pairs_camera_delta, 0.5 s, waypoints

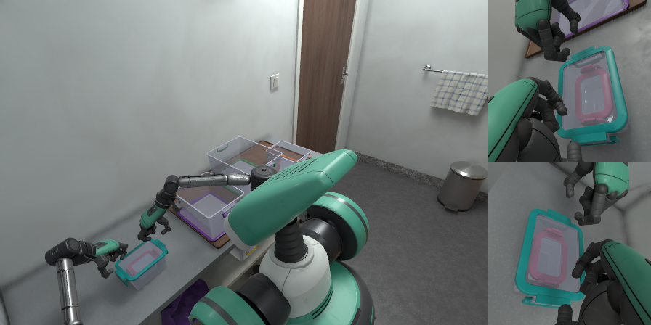R -327 282 995, 6 85 53, -85 32 -41, 22, tips 17 21 106, 17 73 107, 6 44 74, -10 40 66, -22 40 59. L -428 351 896, 6 84 54, -31 53 -79, 22, tips 16 -21 107, 16 -73 108, 6 -43 74, -10 -40 66, -21 -39 60. Base. Camera 866, -6 -84 -54

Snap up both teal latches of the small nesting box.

R: position x=+0 y=-2 z=-1 rotation rx=+0.2 ry=+0.6 rz=-0.1 thumb thumb_x=+0 thumb_y=+0 thumb_z=+0 index index_x=+0 index_y=+0 index_z=+0 middle middle_x=+0 middle_y=+0 middle_z=-1 ring ring_x=+0 ring_y=+0 ring_z=+0 little little_x=+0 little_y=-1 little_z=+1 | L: position x=+0 y=-1 z=+0 rotation rx=+0.0 ry=+0.9 rz=-0.3 grip=-1 thumb thumb_x=-1 thumb_y=+0 thumb_z=+0 index index_x=+0 index_y=-1 index_z=+1 middle middle_x=+0 middle_y=+0 middle_z=+0 little little_x=+1 little_y=+0 little_z=+0 | base forward=+0 left=+0 turn_left=+0.0
